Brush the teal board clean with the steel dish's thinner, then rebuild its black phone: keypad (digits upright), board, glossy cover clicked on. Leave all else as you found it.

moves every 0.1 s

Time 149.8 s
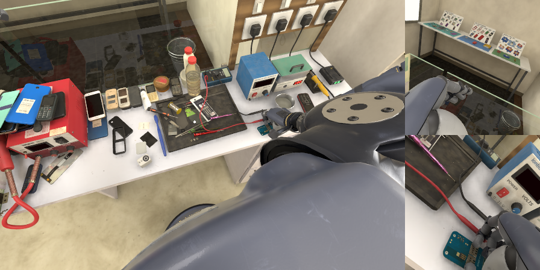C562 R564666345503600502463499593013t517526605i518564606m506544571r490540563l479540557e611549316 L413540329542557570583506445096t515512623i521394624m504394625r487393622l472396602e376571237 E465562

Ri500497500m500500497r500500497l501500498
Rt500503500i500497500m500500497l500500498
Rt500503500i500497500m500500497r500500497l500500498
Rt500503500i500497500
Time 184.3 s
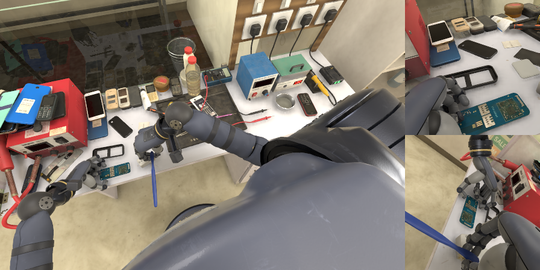C562 R453651309495600498401495484007t515536624i524558625m506559625r490543556l478542551e552627296 L414667299545588514529500404028t516483607i516423607m506457575r490460566l478460559e419624192 E465562

R449505486500500501500e457502503
R451506487e463495516
R459507490e472491522 L501501500
R470509493e480490519
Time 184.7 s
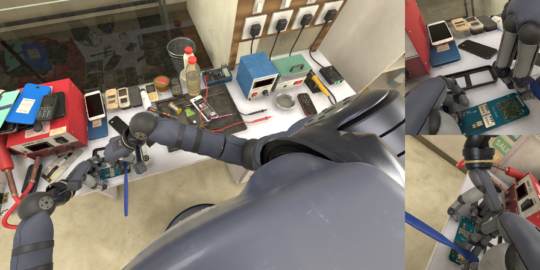C562 R432654303495600499402495483007t515536624i524558625m506559625r490543556l478542551e535626302 L414667299545588514529500404029t516483607i516423607m506457575r490460566l478460559e419624192 E465562

R483509496e489494510 Lt499501500
R494507498
R499504499
hold
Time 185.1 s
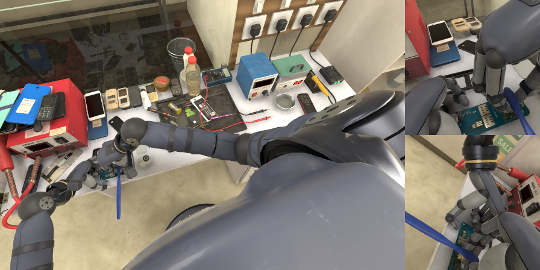C562 R428657302495600499402495484007t515536624i524558625m506559625r490543556l478542551e531624304 L414667299545588514529500404029t516483607i516423607m506457575r490460566l478460559e419624192 E465562

R500500501
hold
hold
hold
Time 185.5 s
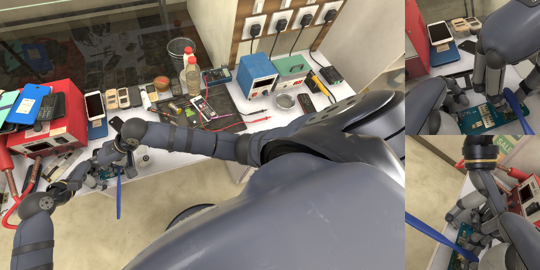C562 R428657302494600498402494484007t515536624i524558625m506559625r490543556l478542551e531624304 L414667299545588514529500404029t516483607i516423607m506457575r490460566l478460559e419624192 E465562

R499503500 Lt501496500i501505500
R499507500500501500500 Lt501495500
R499509500 Li501505500
R499510501500501500500 Lt500497500i500505500
